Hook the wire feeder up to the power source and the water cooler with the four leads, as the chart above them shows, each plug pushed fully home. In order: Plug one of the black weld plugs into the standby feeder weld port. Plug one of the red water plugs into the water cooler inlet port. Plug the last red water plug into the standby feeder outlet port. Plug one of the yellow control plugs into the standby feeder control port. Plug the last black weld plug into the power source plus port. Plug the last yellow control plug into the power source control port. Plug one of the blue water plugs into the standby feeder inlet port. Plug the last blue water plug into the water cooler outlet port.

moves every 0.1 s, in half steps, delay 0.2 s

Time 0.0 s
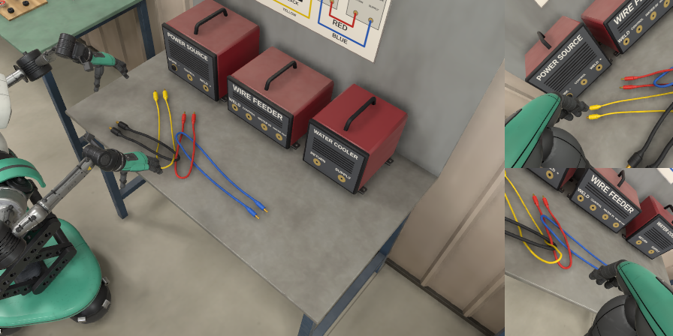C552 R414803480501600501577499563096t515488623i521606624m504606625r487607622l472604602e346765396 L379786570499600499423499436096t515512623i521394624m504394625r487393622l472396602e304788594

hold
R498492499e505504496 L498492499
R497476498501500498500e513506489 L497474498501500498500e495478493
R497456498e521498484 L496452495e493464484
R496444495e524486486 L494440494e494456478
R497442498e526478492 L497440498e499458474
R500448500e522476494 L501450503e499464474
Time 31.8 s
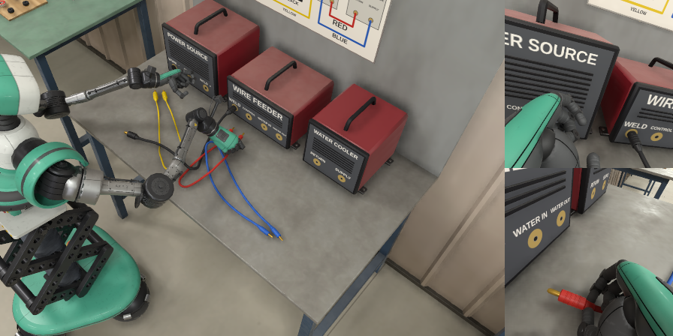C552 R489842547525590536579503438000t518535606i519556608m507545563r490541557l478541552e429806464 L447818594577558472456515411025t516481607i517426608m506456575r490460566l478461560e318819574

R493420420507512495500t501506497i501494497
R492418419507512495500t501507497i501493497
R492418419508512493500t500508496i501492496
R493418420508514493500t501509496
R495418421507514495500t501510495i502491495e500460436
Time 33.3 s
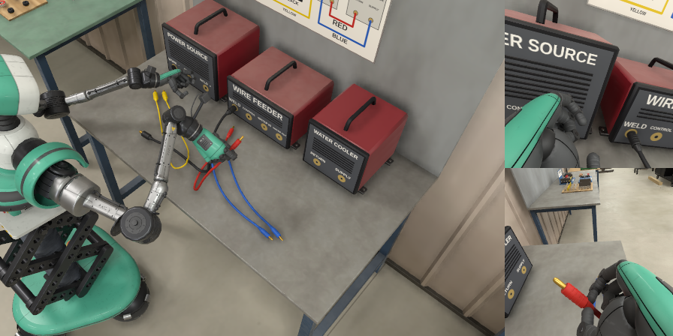C552 R489778485556574536549505413000t518535606i519556608m507545563r490543556l478542551e426779418 L447818594577558472456515411025t516481607i517426608m506456575r490460566l478461560e318819574

R511416430505518491500
R513424443503514490500
R513432454503512490500
R513438461504512489500e503490502
R516440465504512489500e501482503 Le499496497
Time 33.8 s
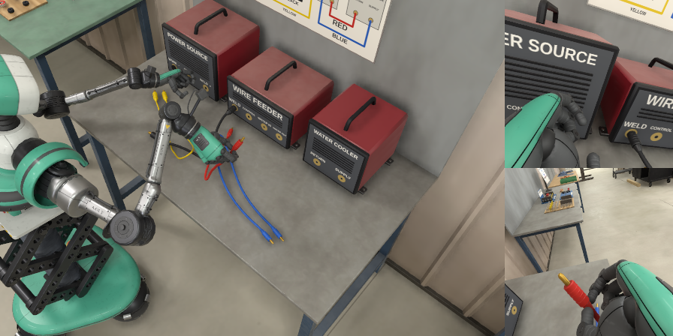C552 R492760470566569531538505408000t518535606i519556608m507545563r490543556l478542551e424775414 L446818594577558472456515411025t516481607i517426608m506456575r490460566l478461560e318819574

R516438468503510488500e502478504 Le499500497
R517440471503510488500e506484510 Le501506498
R522430471504512486500e512486519
R527416465505514484500e514484527 Le501500498
R525420468505512484500e512486530
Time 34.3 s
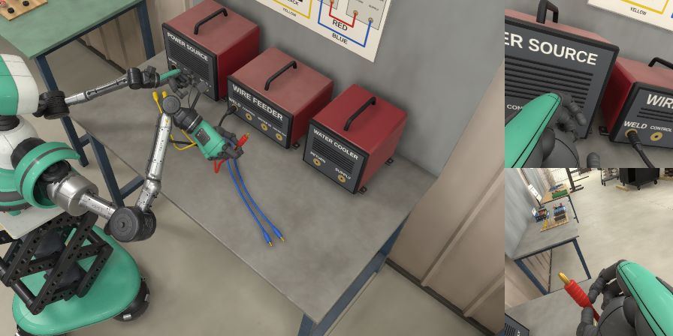C552 R497744462575560526529505405000t518535606i519556608m507545563r490543556l478542551e426771417 L446818594577558472456515411025t516481607i517426608m506456575r490460566l478461560e318819573

R520436474504510486500e511490525
R512462484502506492500e507492516
R505482491
hold
hold
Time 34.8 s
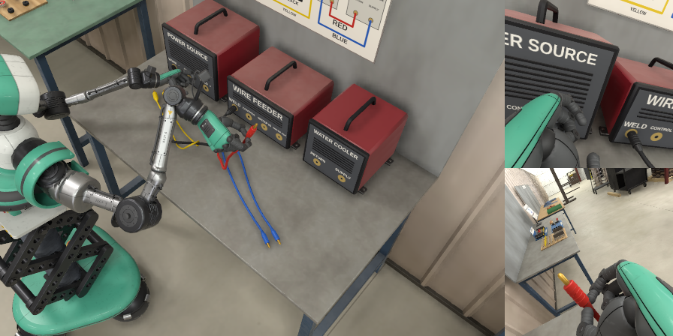C552 R502731456582553522523506403000t518535606i519556608m507545563r490543556l478542551e428768422 L447818594577558472456515411025t516481607i517426608m506456575r490460566l478461560e318819573

hold
hold
hold
hold
hold
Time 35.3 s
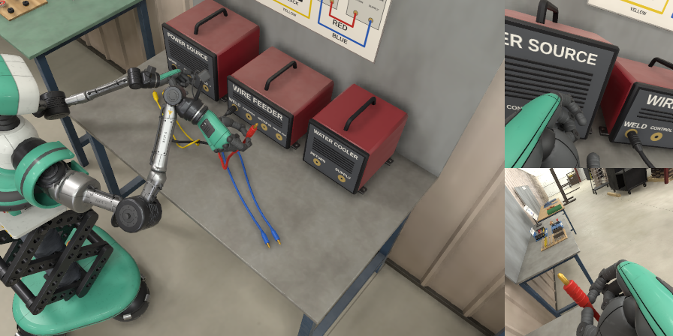C552 R502731456582553522523505403000t518535606i519556608m507545563r490543556l478542551e428768422 L447818594577558472456515411025t516481607i517426608m506456575r490460566l478461560e318819573

hold
R499496497 L498494499
R506488482501500498500 L498476499
R513476461500500496500 L498454499e506482513
R520464438500500496500 L499444497e507476516
R525456425500500496500 L499448497e505474519
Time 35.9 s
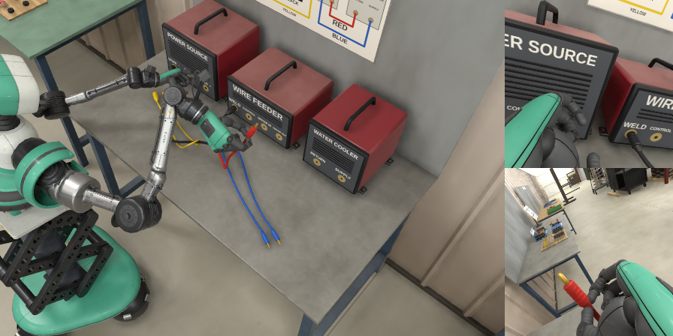C552 R503729453583552522523505403000t518535606i519556608m507545563r490543556l478542551e428768421 L446814594577558472456515411025t516481607i517426608m506456575r490460566l478461560e319818574

R528450419501500494500 L500468500e504482514
R526452423501500494500 L499486502e500492507
R523462437501502494500 Le499498502
R515472453
R508484475500500496500
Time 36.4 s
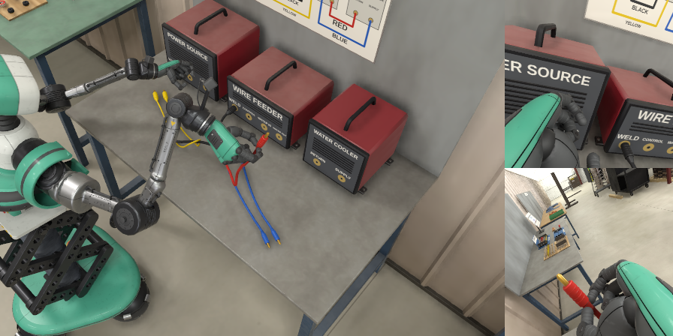C552 R510718434584548523523506403000t518536606i519556608m507545563r490543556l478542551e427765420 L446807594577558472456515411025t516481607i517426608m506456575r490460566l478461560e319814577

R502494492499500497500
hold
hold
hold
hold
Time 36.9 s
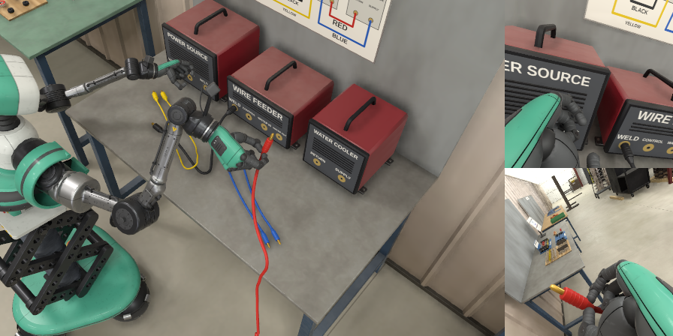C552 R511716431585547522523505403000t516536606i519556608m507545563r490543556l478542551e427765420 L446807594577558472456515411025t516481607i517426608m506456575r490460566l478461560e319814577

hold
L497500501
hold
hold
L500498500
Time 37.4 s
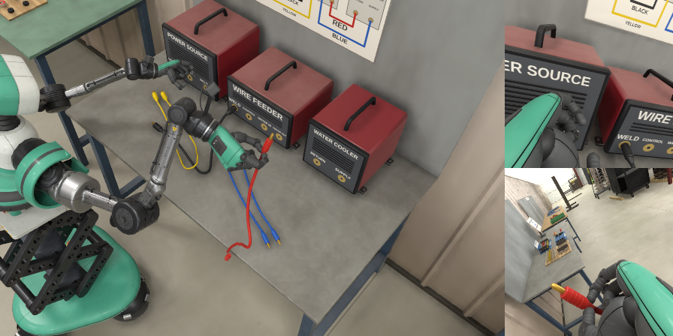C552 R511716431585547522523505403000t516536606i519556608m507545563r490543556l478542551e427765420 L446807594577558472456515411025t516481607i517426608m506456575r490460566l478461560e319814577

hold
hold
hold
hold
hold
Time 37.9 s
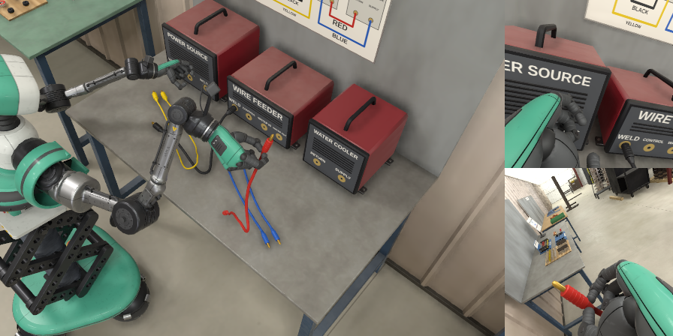C552 R511716431585547522523505403000t517536606i519556608m507545563r490543556l478542551e427765420 L446807594577558472456515411025t516481607i517426608m506456575r490460566l478461560e319814577

hold
hold
hold
hold
hold
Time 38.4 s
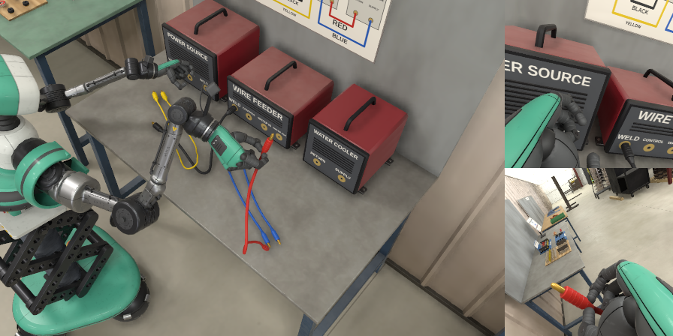C552 R511716431585547522523505403000t517536606i519556608m507545563r490543556l478542551e427765420 L446807594577558472456515411025t516481607i517426608m506456575r490460566l478461560e319814577

hold
B500499500
B500494500
B501485500
B501474500
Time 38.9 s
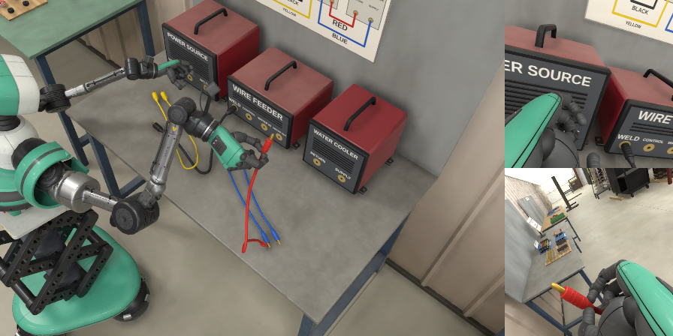C552 R511716431585547522523505403000t517536606i519556608m507545563r490543556l478542551e428765420 L446807594577558472456515411025t516481607i517426608m506456575r490460566l478461560e320814577

L506500494500500500500 B502464499
B502455499
B502449499
B502445500
B502443500
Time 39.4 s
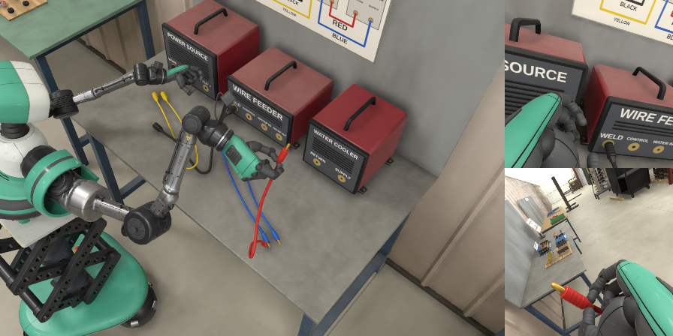C552 R524716420586547522522505403000t517536606i519556608m507545563r490543556l478542551e442765407 L460807583577558472456515411025t516481607i517426608m506456575r490460566l478461560e335814565

B502442500
B502444499
R498498499 B502449499
B502456499
B502464500
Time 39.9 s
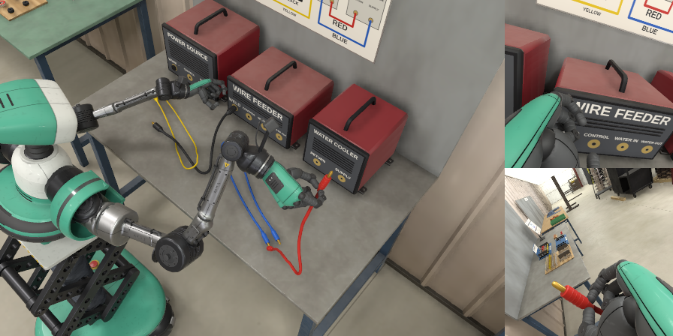C552 R549716399585547522522505403000t517536606i519556608m507545563r490543556l478542551e464765389 L484807562576558472456515412025t516481607i517426608m506456575r490460566l478461560e357814546

B501473500
B501484500
hold
L495498504
hold
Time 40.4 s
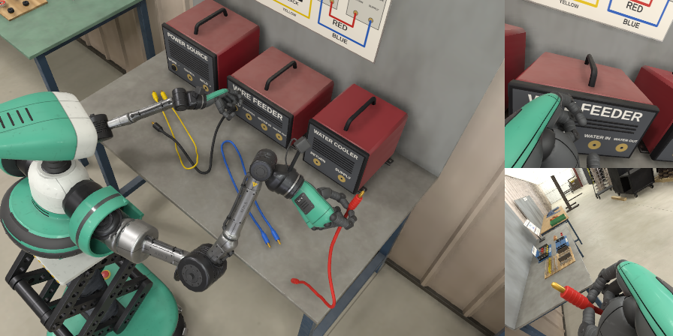C552 R558716391585547522522506403000t517536606i519556608m507545563r490543556l478542551e473765382 L494807555576558472456515412025t516481607i517426608m506456575r490460566l478461560e366814539

hold
hold
hold
hold
hold
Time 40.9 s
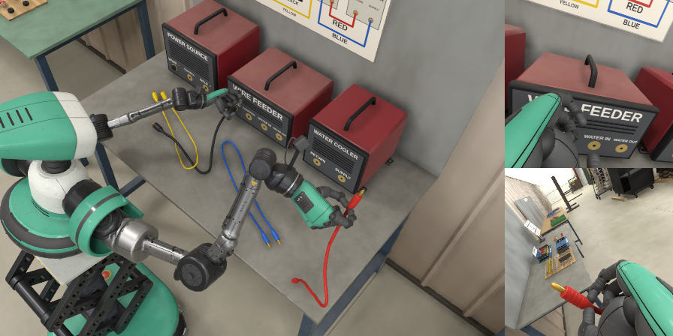C552 R557716392586547522522505403000t517536606i519556608m507545563r490543556l478542551e473765382 L493807555577558472456515412025t516481607i517426608m506456575r490460566l478461560e366814539

hold
hold
hold
hold
hold
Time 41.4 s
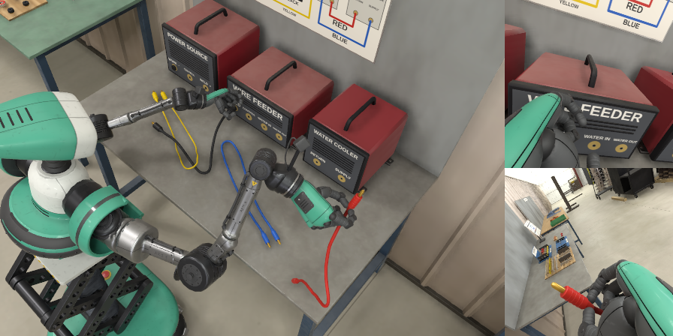C552 R557716392586547522522505403000t517536606i519556608m507545563r490543556l478542551e473765382 L493807555577558471456515412025t516481607i517426608m506456575r490460566l478461560e366814539

hold
hold
hold
hold
hold
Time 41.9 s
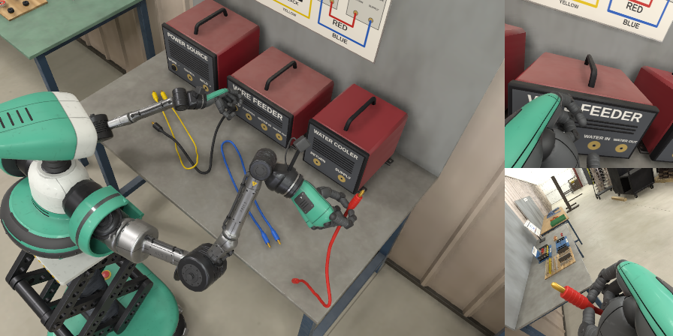C552 R557716392586547522522505403000t517536606i519556608m507545563r490543556l478542551e473765382 L493807555577558471456515412025t516481607i517426608m506456575r490460566l478461560e366814539

R506496526500498500500
R514496555500496500500
R524494586500492500500
R530494600500490500500
R532492609500490500500
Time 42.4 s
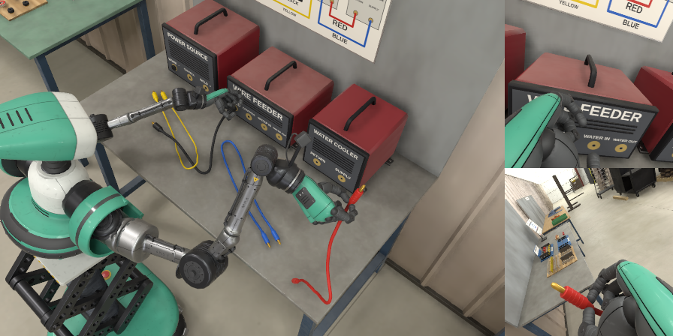C552 R559715399585547524524505403000t517536606i519556608m507545563r490543556l478542551e476764387 L493807555577558472456515412025t516481607i517426608m506456575r490460566l478461560e366814539

R531492610500492500500
R530492612498490499500e511476569
R530496612498488499500e507472567
R530508608499488502500
R527524606498486503500
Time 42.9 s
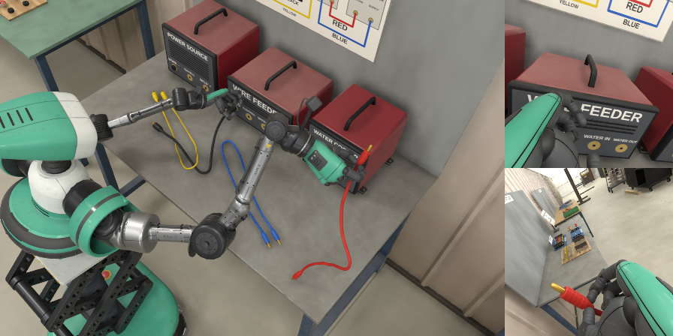C552 R567714427582547531533505406000t517536606i519556608m507545563r490543556l478542551e480758405 L493807555577558472456515411025t516481607i517426608m506456575r490460566l478461560e366814539

R518546596496482507500
R511566585495478509500
R504584565493476512500
R499596550492474514500
R493604540491476516500e506542466
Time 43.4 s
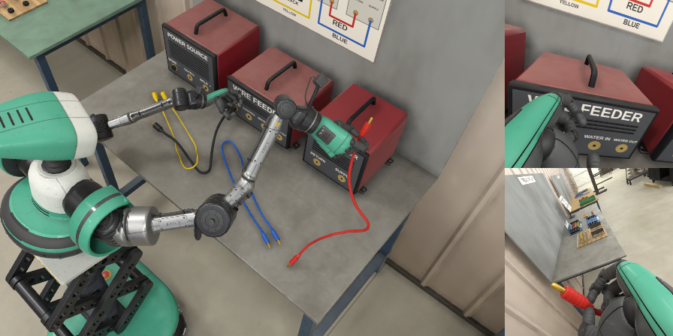C552 R572727454573554542548504412000t517536606i519556608m507545563r490543556l478542551e481761414 L493807556577558471456515412025t516481607i517426608m506456575r490460566l478461560e366814539

R490606538491476516500
R488606537491480516500
R486606540491482516500
R483604541492484514500
R482604543490486513500
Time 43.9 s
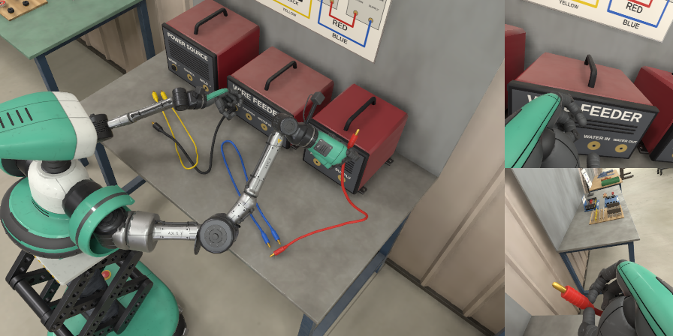C552 R569755465556566550563504423000t517536606i519556608m507545563r490543556l478542551e482773407 L493807555577558471456515412025t516481607i517426608m506456575r490460566l478461560e366814539

R480602542490490513500
R478602545491492511500t502508497i501492496e501524503
R477600547490494510500t502507497i501493496e500522507
R477600547490496510500t502508496i501492495e499526513
R477602547491496511500t502509496i501491495e500528521
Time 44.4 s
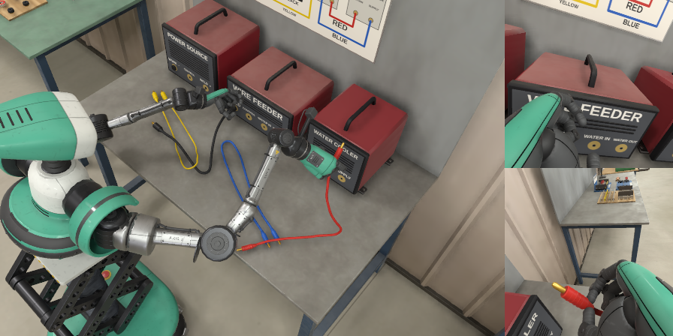C552 R565780475546574549569505428000t517536606i519556608m507545563r490543556l478542551e482780406 L493807555577558471456515412025t516481607i517426608m506456575r490460566l478461560e366814539

R476602546492496509500t502506497i501493496e500528521
R474604545492496509500t502504499i501495498e499530522
R474602545493496508500e498532524
R472602544494496506500e496532523
R471602541495496504500e494532522 L500502500
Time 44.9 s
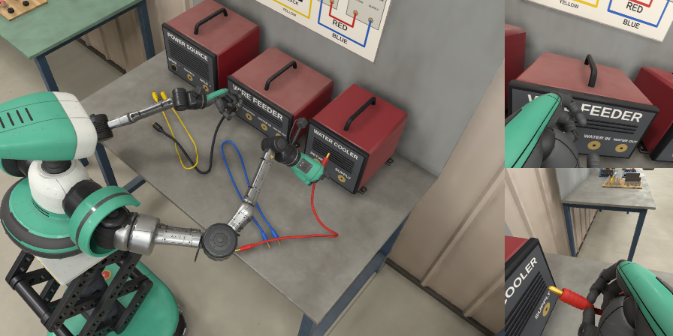C552 R558809489537582544571505430001t517535607i519556608m507545563r490543556l478542551e482788412 L493807555577558471456515412025t516481607i517426608m506456575r490460566l478461560e366814539

R470600540496496502500 L499516497
R468596539498496503500 L500534496
R473588542501496503500 L502552497
R482574543505498503500t502506497 L502560497
R494548545510498503500 L501552498
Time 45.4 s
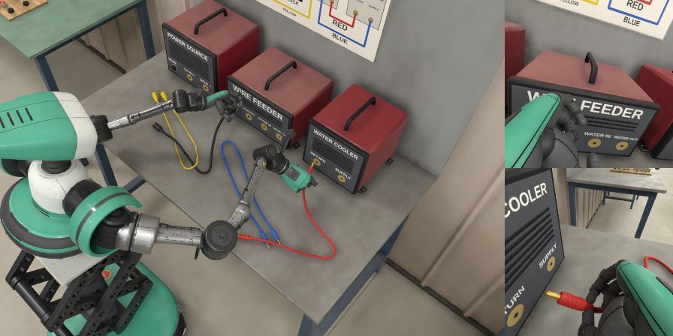C552 R551832498533584543573505432001t516535607i519556609m507545563r490543556l478542551e480797418 L493811555577558472456515412025t516481607i517426608m506456575r490460566l478461560e365817538

R506522541512500503500t502507497i501494497 L501540498
R507502527511500502500t502508496i501493496 L501520498
R503498511t502509496 L498508499
Rt502508496 L498498499
Rt502505497i501495497
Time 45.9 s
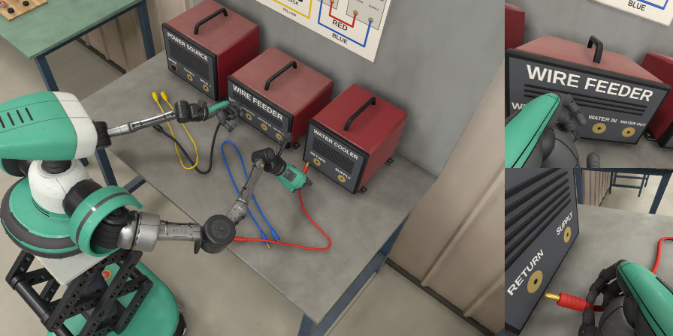C552 R551841508531581549574512434000t516535607i519556608m507545563r490543556l478542551e478800425 L494822555577558471456515412025t516481607i517426608m506456575r490460566l478461560e364820535

hold
hold
Rt502506498
R499498497
hold
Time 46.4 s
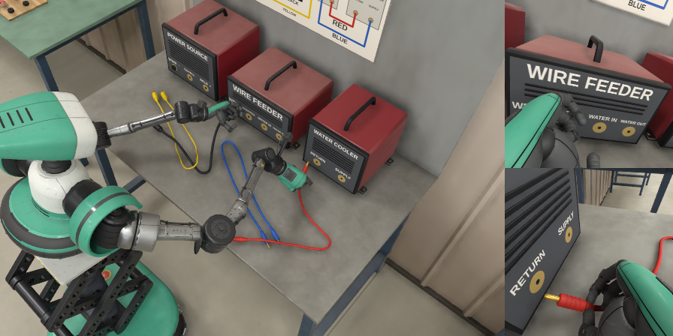C552 R551841508531581549574512434001t516535606i519555608m507545563r490543556l478542551e478800424 L494822554577558471456515412025t516481607i517426608m506456575r490460566l478461560e364820535

hold
hold
R502498501496506502500
R503498502493510505500
R503498502493512505500
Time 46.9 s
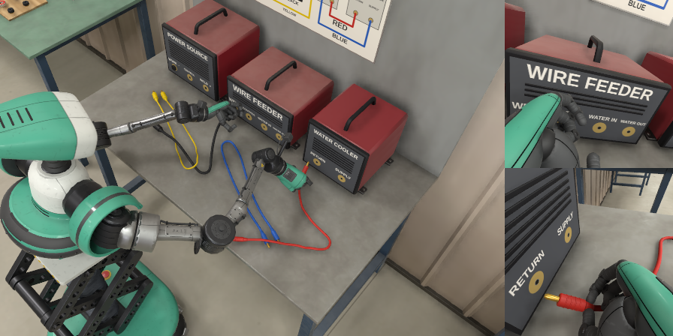C552 R551841507531582548573512433000t516535607i519556608m507545563r490543556l478542551e478800425 L494822554577558471456515412025t516481607i517426608m506456575r490460566l478461560e364820535

R503498499493512505500
R503498499493510505500t503507497i501494497
R503498502493510505500t502506497
R503496502493512505500i500495497
R502496501492512507500i500494497
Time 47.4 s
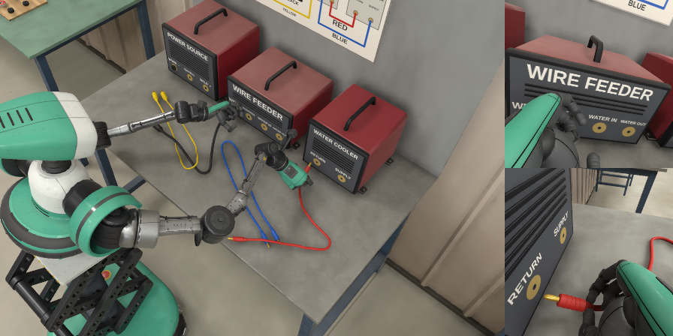C552 R552841507531586540566510425000t516535607i519556608m507545563r490543556l478542551e477798433 L494822554577558472456515412025t516481607i517426608m506456575r490460566l478461560e364820535

R503498499492512507500i501495497
R503498499493512505500i501494497
R503498502493510505500t503508496
R503498502493510505500i501492496
Ri502493496
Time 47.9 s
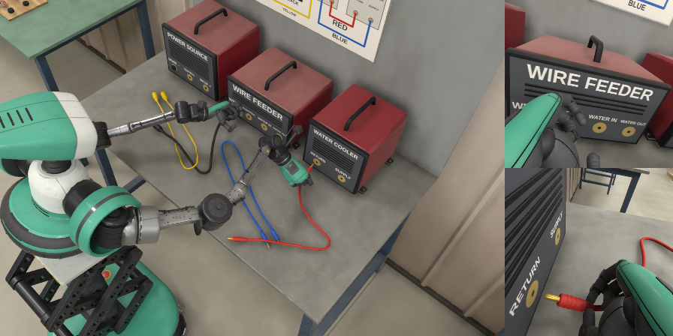C552 R553841507530591530557508418000t516535606i519556608m507545563r490543556l478542551e475795443 L494822554577558472456515412025t516481607i517426608m506456575r490460566l478461560e364820535

Ri502492496
Ri501493496
hold
Rt503509496i501492495
Rt503510495i502491495
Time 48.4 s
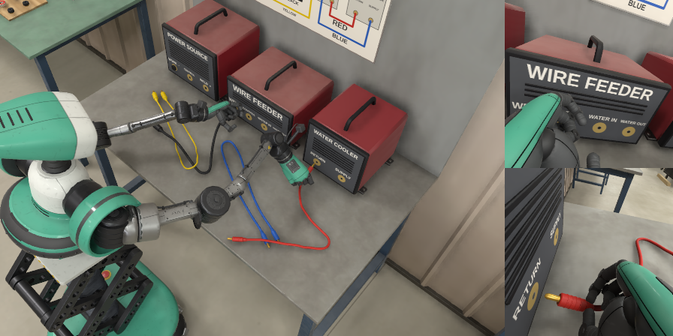C552 R553841507530591528555507417000t516535606i519555608m507545563r490543556l478542551e474794446 L494822554577558471456515412025t516481607i517426608m506456575r490460566l478461560e364820535

Rt503511495
R503502506i502490494
R507506511
R508504514
R507500511t503508496i497494496
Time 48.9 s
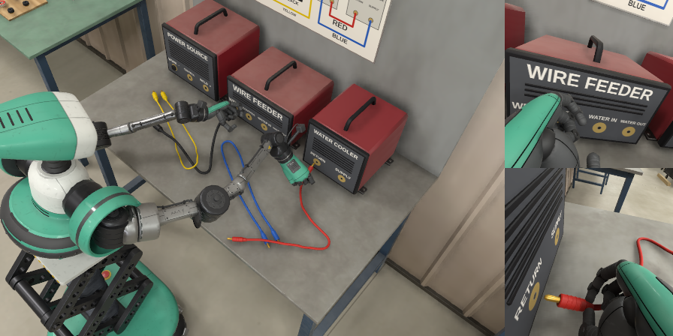C552 R554842509530591528555508417000t515536607i523555608m507545563r490543556l478542551e473794449 L494822554577558472456515412025t516481607i517426608m506456575r490460566l478461560e364820535

R507496508t503505498i496496498
R505496507
R504494505501500498500
R502494504502498497500
R502492501504496498500
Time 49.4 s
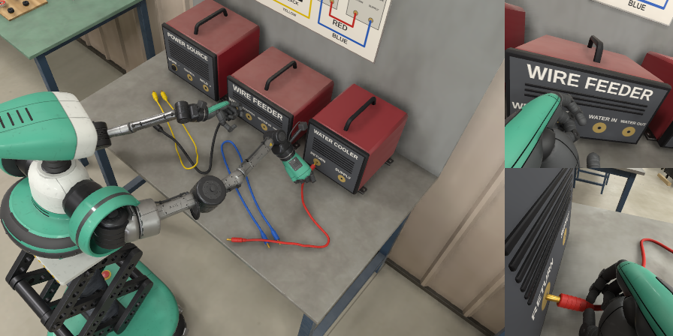C552 R555842511530591528555508417000t516536607i519556609m507545563r490543556l478542551e470791454 L494822554577558471456515412025t516481607i517426608m506456575r490460566l478461560e364820535

R502492501504496498500t503506497i501494497
R500492500505496499500t503507496i501493496
R500492500506494497500t503508496i501492496
R502492501t503509495i502491495
R501492503504494498500t503510495i502490495
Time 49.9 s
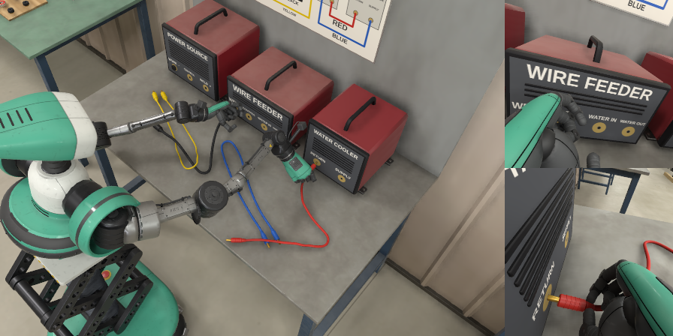C552 R556840510531589532559509419000t515535607i518556609m507545563r490543556l478542551e473793448 L494822554577558471456515412025t516481607i517426608m506456575r490460566l478461560e364820535

R500490504504494498500t504511494i502490494
R501490503506494497500
R501490503506496497500e509496480
R501492505506496497500
R501490505505494499500
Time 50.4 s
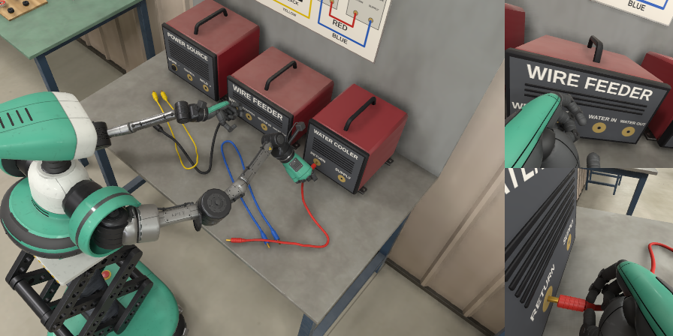C552 R556838510531587537562511422000t515536607i520556608m507545563r490543556l478542551e475794443 L494822554577558471456515412025t516481607i517426608m506456575r490460566l478461560e364820535

R500490504505494499500
R500490504504496498500
hold
hold
R501492510t504512493i502489493
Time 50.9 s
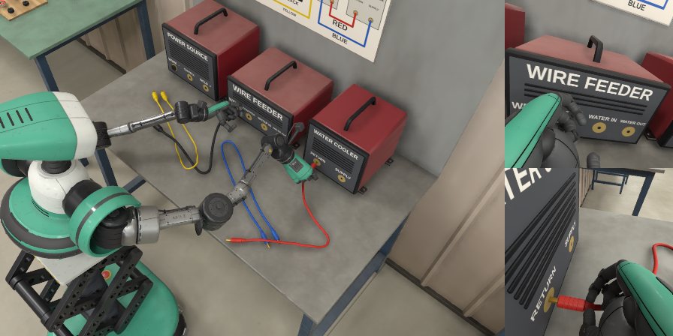C552 R556838510531586540565512425000t515535607i520556609m507545563r490543556l478542551e476794440 L494822554577558471456515412025t516481607i517426608m506456575r490460566l478461560e364820535

R501490514t504513493i502488493
R503490515
R505494515
R507494516i503487492
R508494518t504513492
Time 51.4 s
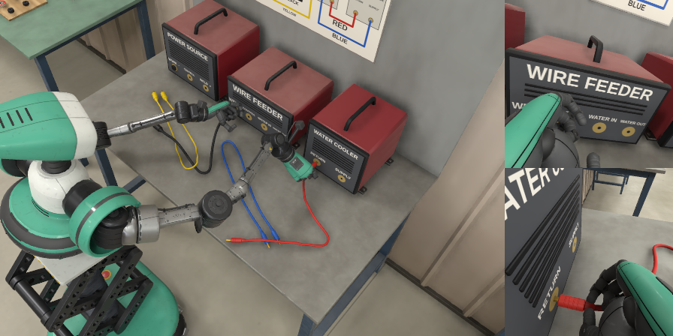C552 R557837512531586540564512424000t515536607i518556609m507545563r490543556l478542551e475794443 L494822554577558471456515412025t516481607i517426608m506456575r490460566l478461560e364820535

R510494519
R510494522
hold
hold
R503496511
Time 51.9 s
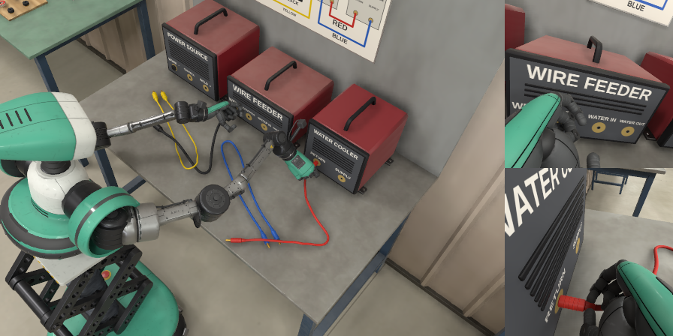C552 R558837513531586539564512424000t515536607i518556608m507545563r490543556l478542551e474792447 L493821554577558472456515412025t516481607i517426608m506456575r490460566l478461560e364820535

R500496507
R498498503
R496498500
hold
hold
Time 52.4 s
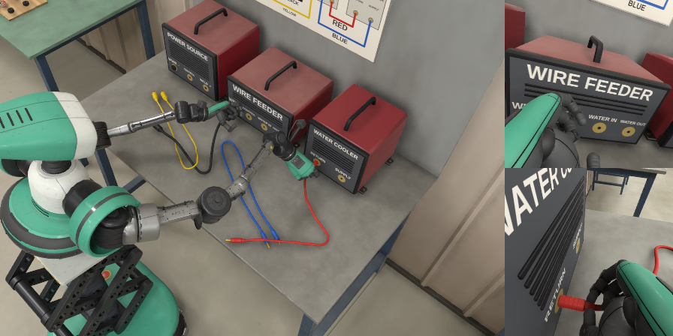C552 R557837513531586540565512425000t515536607i518556609m507545563r490543556l478542551e475793444 L494822555577558472456515411025t516481607i517426608m506456575r490460566l478461560e364820535

hold
hold
Rt503512493i502489493r500500501 L481498517
Rt503504497i501497496m500499505r500499504l501499503 L459498534
R498496499t502496500i499507499m500498508r500498509l501497505 L437500556e442504536
R498494499t502492500i499510499m500500506l500498504 L426500563e432500541
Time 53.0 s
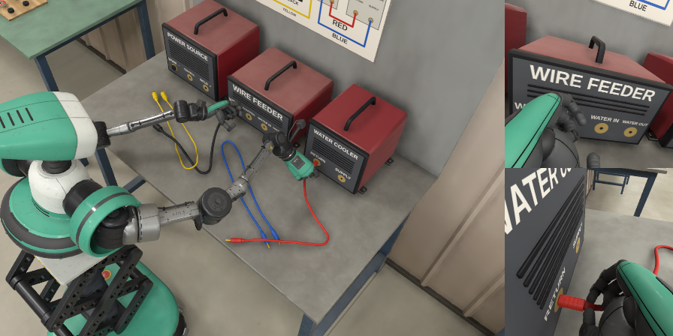C552 R557837513531586540565512425000t516536606i518557608m507544566r490541558l478541553e475793444 L489822559577558472456515411025t516481607i517426608m506456575r490460566l478461560e361821537

R496478495t501490501i499509500m500500503r500499506 L419500571e426498540
R494460490500498500500t500494500i499505500m499500505r500500504l500500502 L419498571e426494536
R490450481500490500500t500499500i500501500r500500503 L421498572e427488534
R484454472500480500500m500500503r500500501l501500502 L424498567e432486530
R479472465498470499500i500499500l501500502 L437498553e444486521
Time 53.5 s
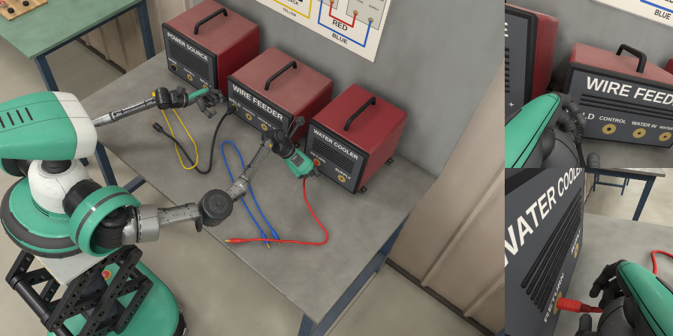C552 R556830512530586541567512426013t517527606i517567608m506543574r490540566l478539557e477792439 L471822575577558472456515411025t516481607i517426608m506456575r490460566l478461560e343820547

R475488463498464499500 L455498538e460488514
R475496463497462501500 L476500521
R475498463499460502500
R477496464499460502500 L499500502
R478496462498460499500
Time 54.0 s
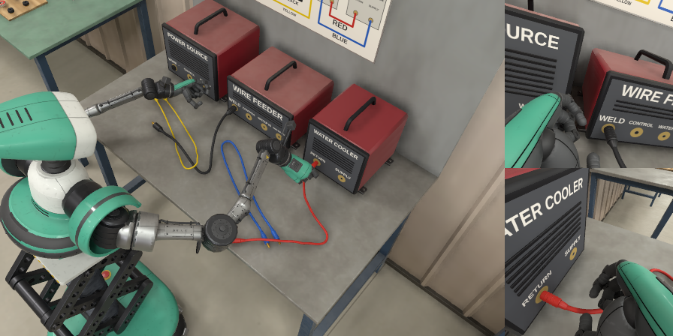C552 R549826503518586547586510449012t517528607i517566608m506544574r490540567l479539559e481793417 L460822584577557471456515411025t516481607i517426608m506456575r490460566l478461560e334818550

R477496464498460499500
R477496464500460500500
R476496465499460502500
R477496464497460501500
R477498464498460499500
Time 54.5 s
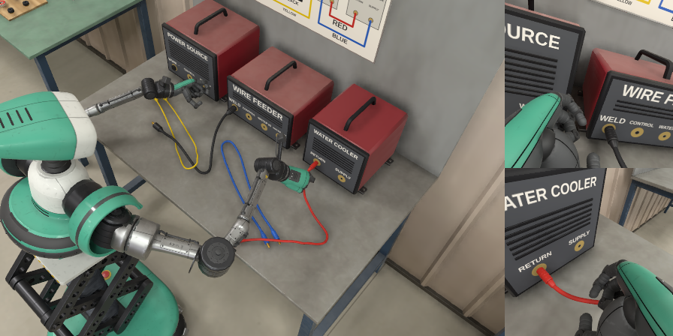C552 R542825493500587549599509485012t517528607i517566608m506544574r490540567l479539559e479790398 L460822584577557471456515411025t516481607i517426608m506456575r490460566l478461560e334817550

R477500464500460500500
R476498465500460500500
R476498465500460500500
R475500463498462499500
R475502463498462499500
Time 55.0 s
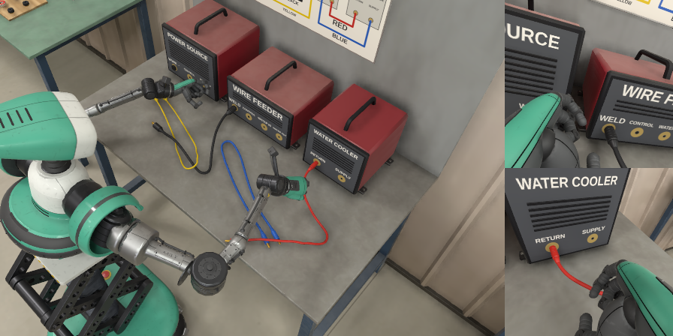C552 R536825485486588546598507517012t517528607i517566608m506544574r490540567l479539559e475785385 L460822584577557471456515411025t516481607i517426608m506456575r490460566l478461560e334817550

R474502464500460500500
R476504465500460500500
R477504464500460500500
R476504465500460500500
R474506464500460500500
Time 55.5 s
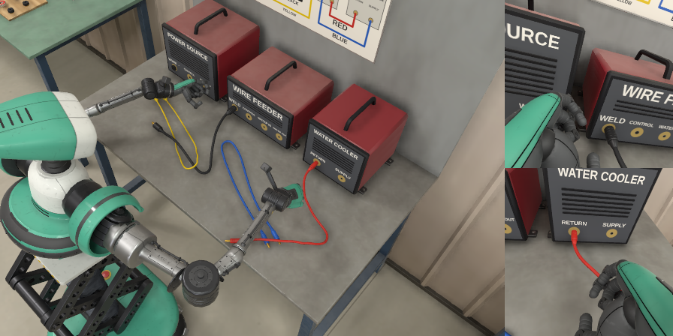C552 R529826475473588538587506549012t517528607i517566608m506544574r490540567l479539559e471779376 L460822584577557471456515411025t516481607i517426608m506456575r490460566l478461560e334817550

R473508466500460500500
R476508465501460498500
R475508467501460498500
R476508465499460497500
R473510466501460498500
